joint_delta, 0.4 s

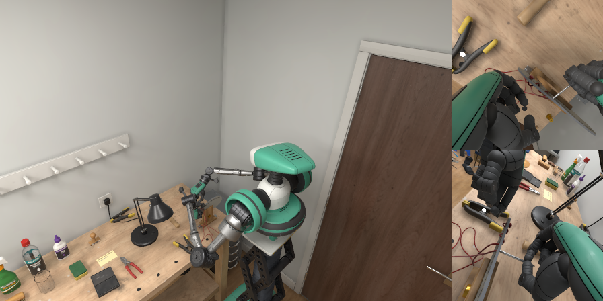R joints 56 11 -61 62 88 -65 -46, 492 76 155, -15 12 -98, 14 99 10, 0, tips 18 38 106, 19 51 108, 7 45 63, -10 43 55, -22 42 51. L joints 13 37 -19 115 61 -89 113, 405 114 188, -3 -89 -45, -25 -43 87, 7, tips 17 -31 106, 18 -63 108, 6 -43 74, -10 -40 66, -22 -39 60. Torso joints 455. Base. Camera -566 968 1406, 58 -62 -52, -72 -70 3

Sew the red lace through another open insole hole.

R457601505681388618718500t502515490i503486490m500499501r500500500l500500500 L558538493496545455354501i500500500m500500500r500500500l501500500 B500500500
